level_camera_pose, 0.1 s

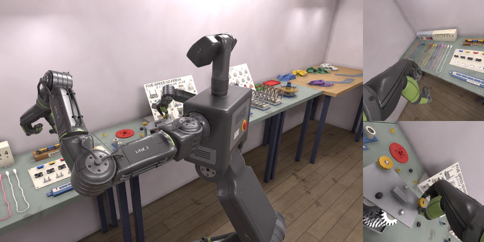R -103 611 1397, 25 94 25, -68 -2 73, 12, tips 15 28 124, 15 66 126, 7 45 63, -10 43 56, -22 42 51. L -456 393 751, 0 98 18, 100 0 0, 23, tips 17 -20 107, 16 -73 108, 6 -44 74, -10 -40 66, -22 -39 60. Base. Camera 769, 0 42 91, 100 1 0
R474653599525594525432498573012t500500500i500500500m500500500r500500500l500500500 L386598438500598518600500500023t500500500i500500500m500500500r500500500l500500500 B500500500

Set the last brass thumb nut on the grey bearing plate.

R474653599525594525432498573017t500496500i500504500 Ll501500499
